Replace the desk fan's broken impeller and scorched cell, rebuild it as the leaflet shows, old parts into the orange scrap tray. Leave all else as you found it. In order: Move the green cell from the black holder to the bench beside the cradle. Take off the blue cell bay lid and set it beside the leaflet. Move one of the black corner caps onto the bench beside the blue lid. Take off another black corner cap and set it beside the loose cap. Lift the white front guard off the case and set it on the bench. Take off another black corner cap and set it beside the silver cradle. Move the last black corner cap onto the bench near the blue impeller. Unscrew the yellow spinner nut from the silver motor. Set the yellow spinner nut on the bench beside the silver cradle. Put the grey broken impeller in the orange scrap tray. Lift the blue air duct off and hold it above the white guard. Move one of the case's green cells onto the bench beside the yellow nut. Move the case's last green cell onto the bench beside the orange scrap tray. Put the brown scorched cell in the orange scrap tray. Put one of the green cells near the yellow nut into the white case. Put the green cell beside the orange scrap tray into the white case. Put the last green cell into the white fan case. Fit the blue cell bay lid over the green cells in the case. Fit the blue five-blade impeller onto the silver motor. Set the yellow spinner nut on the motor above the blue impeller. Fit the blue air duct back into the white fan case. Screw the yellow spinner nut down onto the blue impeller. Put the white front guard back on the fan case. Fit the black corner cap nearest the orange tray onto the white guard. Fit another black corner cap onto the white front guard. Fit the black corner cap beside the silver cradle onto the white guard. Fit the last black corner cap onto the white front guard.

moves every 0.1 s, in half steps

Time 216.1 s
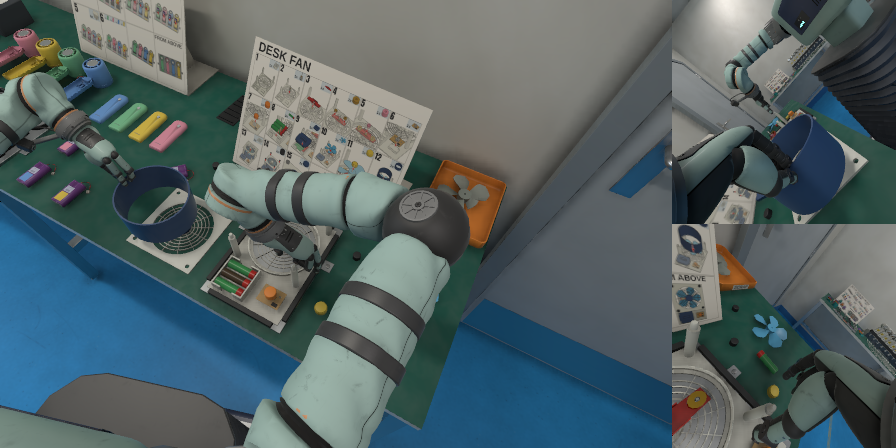C556 R491656334494600508590509458044t513501605i513578606m505537562e528585306 L398655378525596487415528544000t512466603i517457605m503456605e342620329

R432524496507598507500
R432524496507598505500
R432524498507598505500
R432524498509598507500
R434524499509598507500e488602484
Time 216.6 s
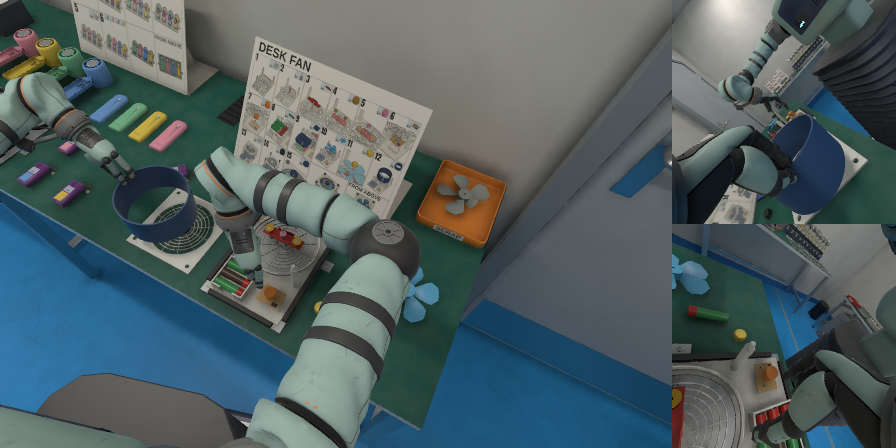C556 R469663334503599517510517402044t513501605i513578606m505537562e522608309 L398655378525596487415529544000t512466603i517457605m503456605e342620329

R437524499507594507500
R454520499505570505500
R472516500505544505500
R488508500506522503500
hold
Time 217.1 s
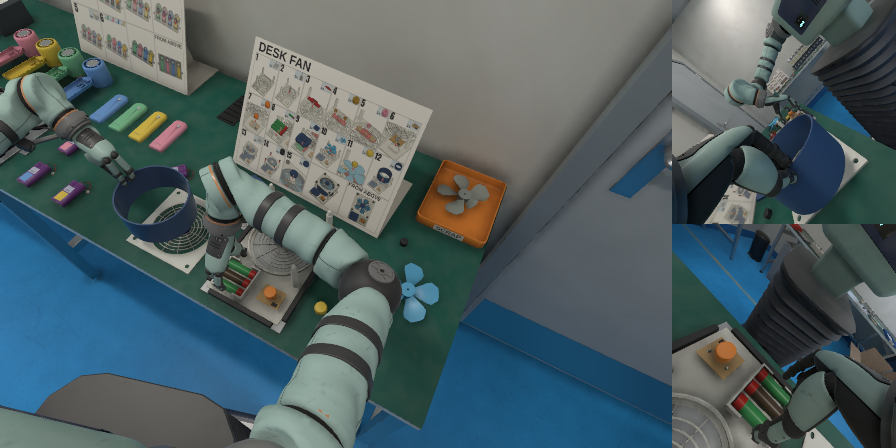C556 R458669334510598517455519413044t513501605i513578606m505537562e519625305 L398655378526596487415529544000t512466603i517457605m503456605e342619329

R500498498
hold
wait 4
R503498496
R505498497
R505498497
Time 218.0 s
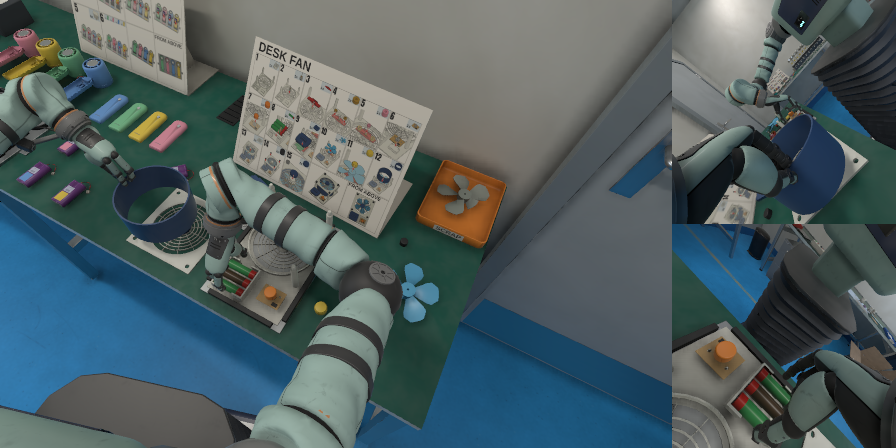C556 R458669334510598518455520413044t513501605i513578606m505537562e520625305 L398655378526596487415529544000t512466603i517457605m503456605e342619329

hold
R502498498
hold
Li497532477m502519487
R500510498
R500524498
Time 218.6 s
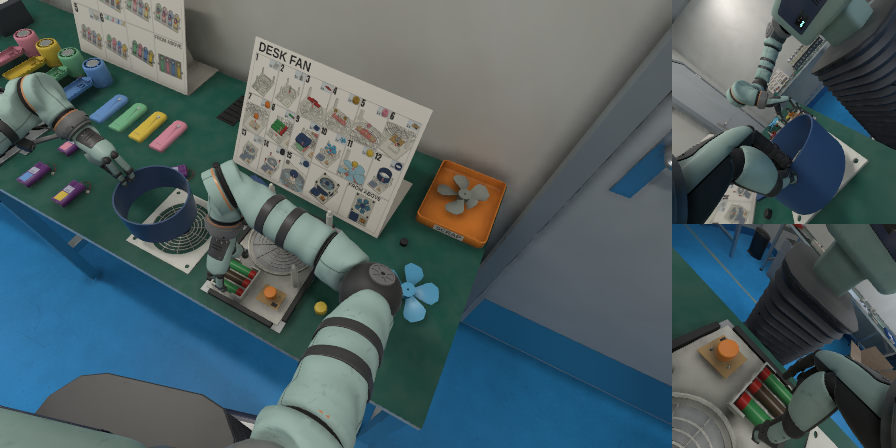C556 R458671334510598518455520413044t513501605i513578606m505537562e520625304 L398655378526596487415529544000t512466603i517458605m503456605e342619329

R500526498
R501522496
R502516498
R502510500
R504504503
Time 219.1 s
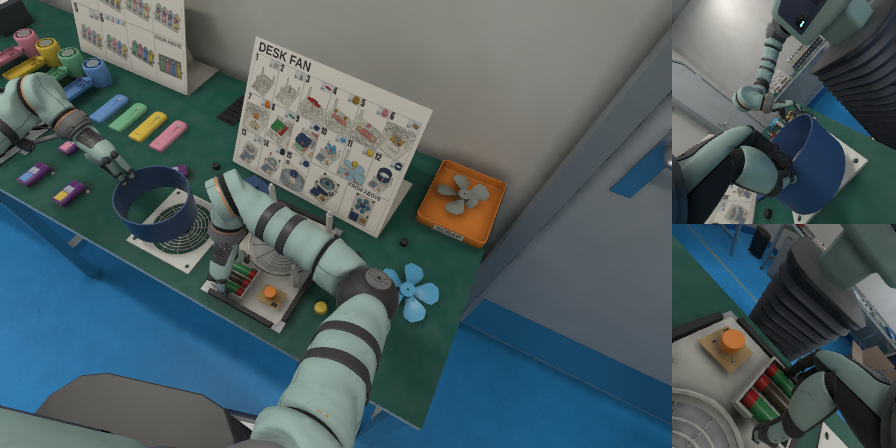C556 R458676334509598517455520413043t513501605i513577606m505537562e519628304 L398655378526596487415529544000t512466603i517458605m503456605e342619329

R505500505t500501500
R504496503507500497500t500503500i500497500
R500490498513500494500t500509501i500490501m500500498
R499486494515500494500t500515500i500482500m500500497
R499486492515502494500t501516499i501481500
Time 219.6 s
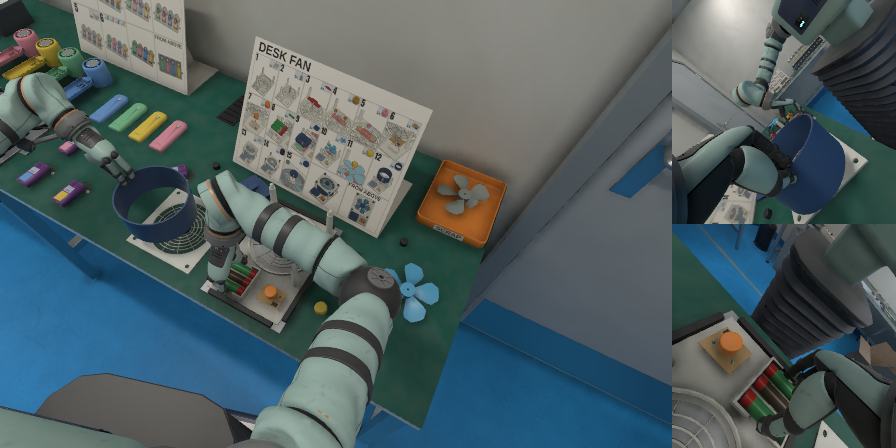C556 R458674334513596525456528415032t513512605i513575606m505537560e519627304 L398655378526596487415529544000t512466603i517458605m503456605e342620329

R499486492515502492500t501514498i501480499m500500497 Lt505464476
R499488494515500492500t500507499i501484499m500500497
R501492496517500492500t500499501i501490500
R502494498518500490500t499495501i500499500m500500504
R502494498515500492500t499493500i499501500
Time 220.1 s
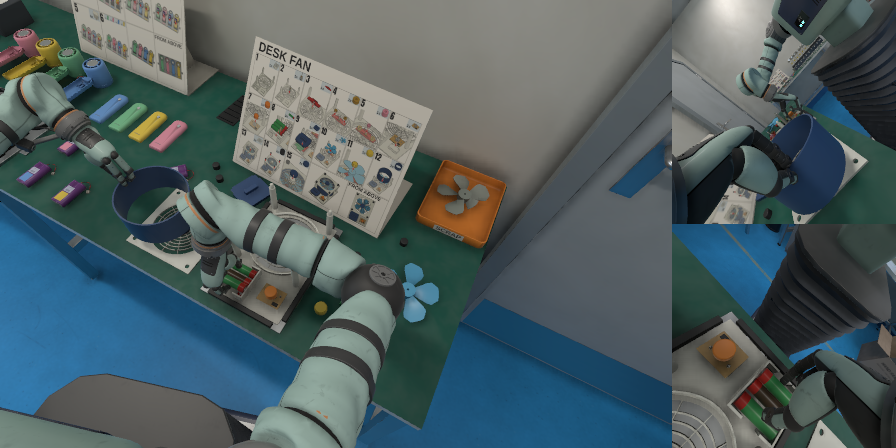C556 R458672333520590538458543420021t513518605i513566606m505537558e520625304 L398655378526596487415529544000t512466603i517458605m503456605e343619329

R502494498511500494500t499497500i499497500
R502498498m500500502
R502502498t500502500i500499500
R502504500498500502500t501506499i501495499
R502506500491500505500t501507499i501493499m500500498
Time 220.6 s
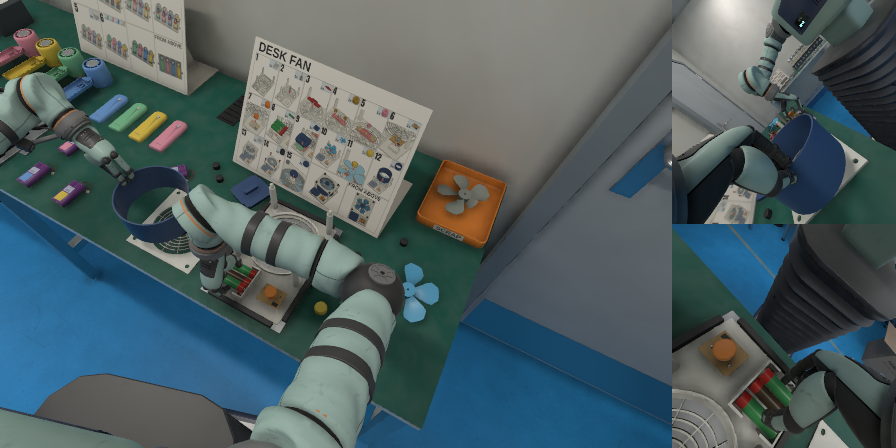C556 R458673333521589540459546421021t513518604i512567605m505537562e520625304 L398655378526596487415529544000t512466603i517458605m503456605e342619329

R502506498489500506500t500507499i501492499m500500497
R502504498489500506500t500506499i501491499
R501502496489500505500t500506499i501491499m500500497
R501502494491500505500t500506499i501490499m500500497
R501502494t500507499i501490499
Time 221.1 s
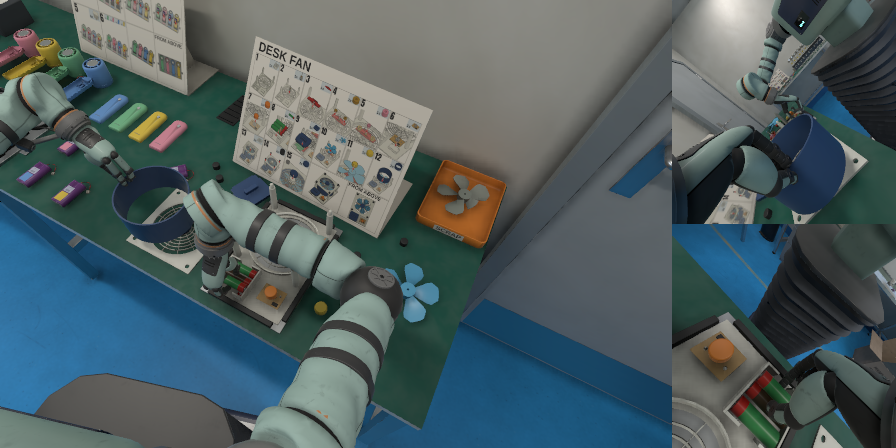C556 R457674332517593532457536417010t513526603i513560605m505537558e520627304 L398655378526596487415529544000t512466603i517458605m503456605e342619329

R501502496t500507498i501490498m500500498
R501500496t501507498i501489498
Rt501507498i501488497m500500499
Rt501508498i502488497m500500499
Rt501509497i502487496
Rt501511497i502485496m500501499
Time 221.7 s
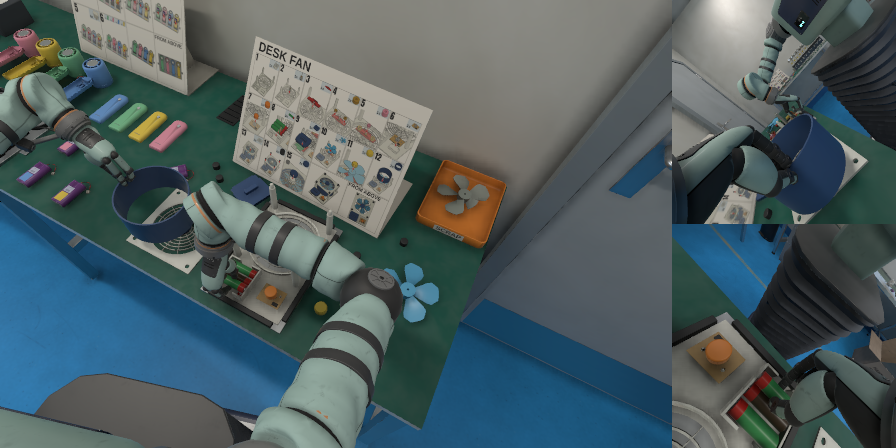C556 R457675332516593531457535417003t513531602i514556604m505537556e520627303 L398655378526596487415529544000t512466603i517458605m503456605e342619329

Rt501512496i502484495m500501498
Rt501513495i502483495
Rt501514494i502481494
Rt501515494m500500499
hold
R502496500
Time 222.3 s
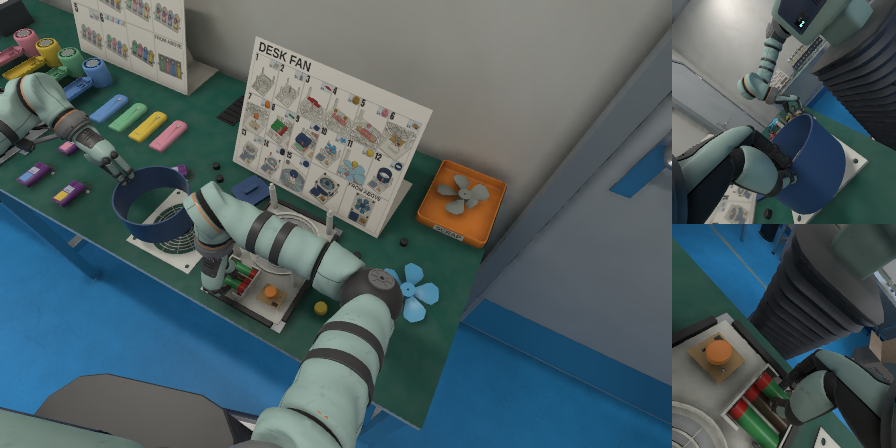C556 R457674331516594531457535417003t513532603i512556605m505538553e520627303 L398655378526596487415529544000t512466603i517458605m503456605e342619329

R502490500
R502482500e498500502
R502478498e500496502
R501476496t502514495i503484495
R501482496t501509497i502489497
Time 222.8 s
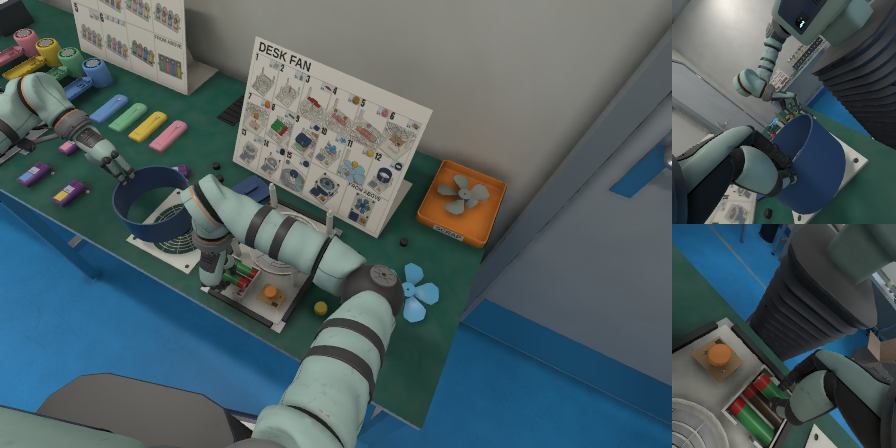C556 R457670332516593532457536417003t513531603i513555605m505538553e520626304 L398655378526596487415529544000t512466603i517458605m503456605e342619329

Rt501504499i501495499m500500502
hold
Rt501504499m500499504
hold
hold
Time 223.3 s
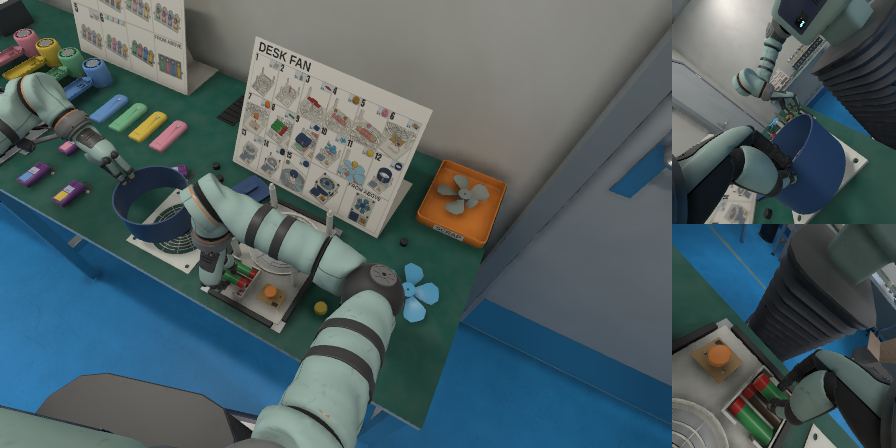C556 R457670332516593531457536417004t513530604i513555605m505537557e520626304 L398655378526596487415529544000t512466603i517458605m503456605e342619329

Rt500505498m500500502
hold
hold
R513486496487498506500
R525474492476492511500 Lt505464477i497532476m501519486
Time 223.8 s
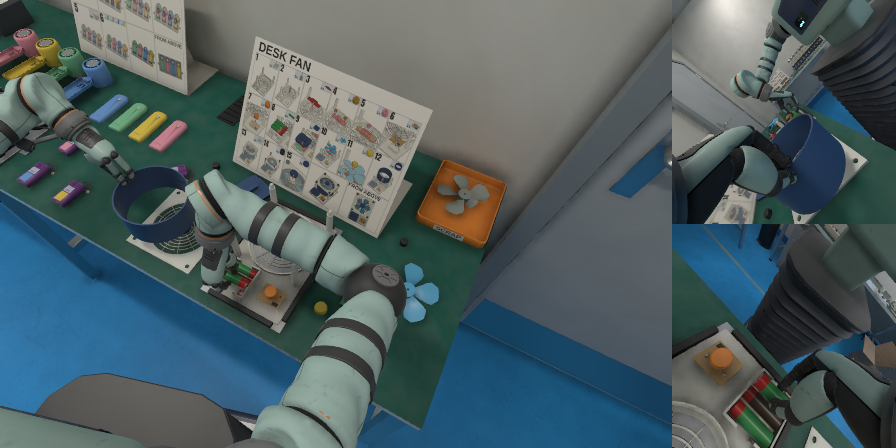C556 R458669331515595528457531415003t513530603i513555605m505537558e521625304 L398655378526596487415529544000t512466603i517458605m503456605e342619329

R548472479480482509500
R569478468487474504500
R585486460488470502500t500502500i500497499
R593494457488466502500t500502500i500497499m500500499
R595502455488464500500t499497503i499501502m500500504
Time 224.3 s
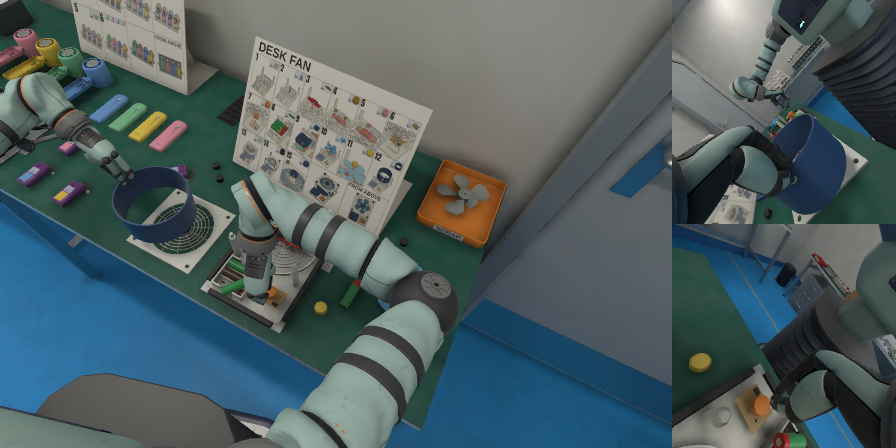C556 R479665321503599516481516403000t513535602i514549603m505537558e536617297 L398655378526596487415529544000t512466604i517458605m504457605e342619329

R595506455486464500500t500498502e554466463
R595510457486464498500t500499502i500500502e548468462
R593516457486464498500t500503500i500495500
R570514466490474499500t500504500i501494500
R533506482496488497500i501494500
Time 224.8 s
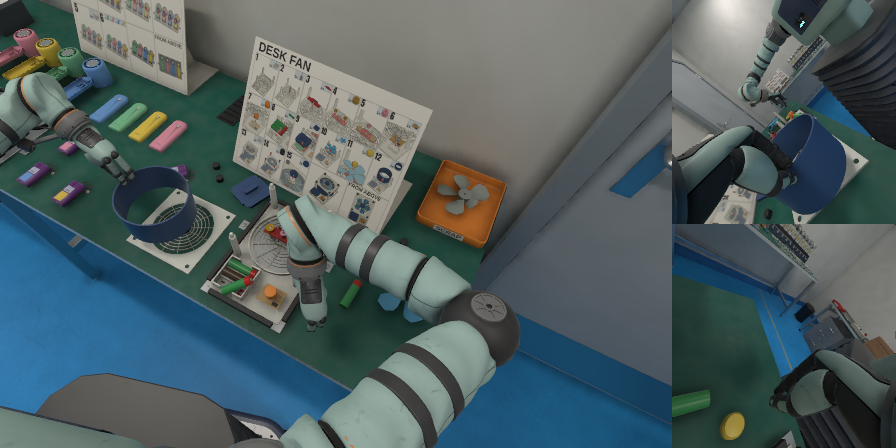C556 R501668311500600506509506401000t513535604i513547606m505537562e549608287 L398655378525596487415529544000t512466604i517458605m504457605e342620329

Ri501494499
Rt501508497i502490496m500500499
R500498498500500500500t502515494i503484493m500500497
Rt501507498i501494498
Rt500504499i500497499m500500497
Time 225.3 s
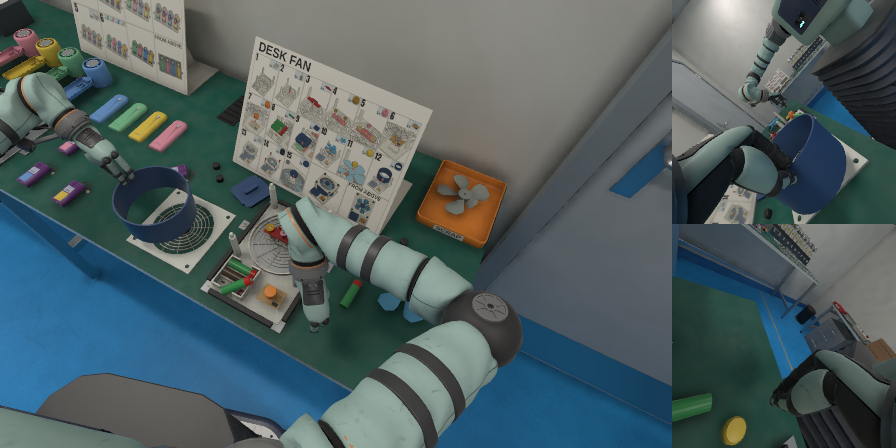C556 R501669311501600506510506401000t513536604i514544605m505537560e549608286 L398655378525596487415529544000t512466604i517458605m504457605e342620329

Ri501497499m500500497
hold
R498496500t501504498
R475494508501498496500t500501499i500499499
R443492520500494488500t500493500i499505500m500500503
R417488529501492482500t500486500i499511500m500500505
